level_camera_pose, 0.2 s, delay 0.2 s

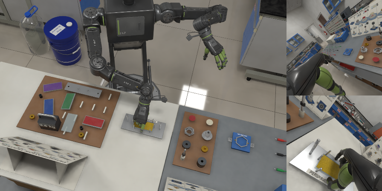R 27 1483 800, -1 100 1, -26 1 -97, 41, tips 15 9 119, 15 85 120, 6 45 63, -10 43 56, -22 42 51. L 400 1241 1054, 16 97 -20, -59 26 77, 96, tips 15 12 123, 21 -106 124, 4 -106 125, -13 -107 122, -28 -104 102. Base. Camera 1510, 1 83 56, 100 -2 0
R507871450499600501474501403041t500500500i500500500m500500500r500500500l500500500 L600810513516597480441526577096t500500500i500500500m500500500r500500500l500500500 B500500500

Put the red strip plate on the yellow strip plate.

R506855450499600501474501403042t500499499i500500499m500499508r500497507l500498505 L600810514
